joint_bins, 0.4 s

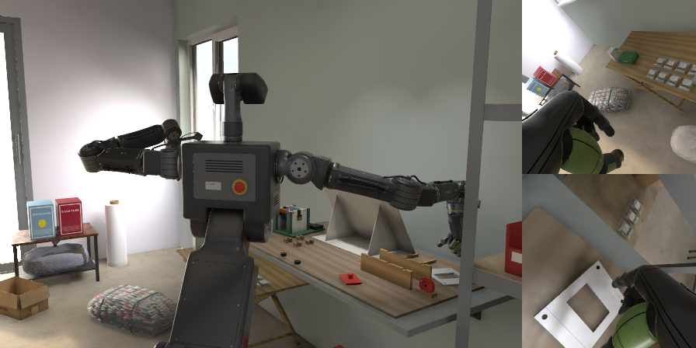R joints -1 77 7 54 65 -102 102, 244 -706 88, 18 40 -90, -77 -51 -38, 72, tips 15 -12 123, 15 105 124, 6 44 74, -10 40 66, -21 39 59. L joints 86 88 -56 144 78 -97 71, 329 327 309, 0 1 -100, -94 -34 -1, 9, tips 15 -29 124, 15 -64 125, 7 -44 74, -10 -40 66, -22 -39 60. Torso joints 422. Base. Camera -1323 -425 571, 96 24 -14, 24 -97 0

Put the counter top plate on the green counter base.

171 135 57 148 123 120 199 192 128 128 128 128 128 128 128 128 128 128 128 128 128 128 128 128 128 128 128 128 128 128 25 128 128 128 128 128 128 128 128 128 128 128 128 128 128 128 128 128 128 128
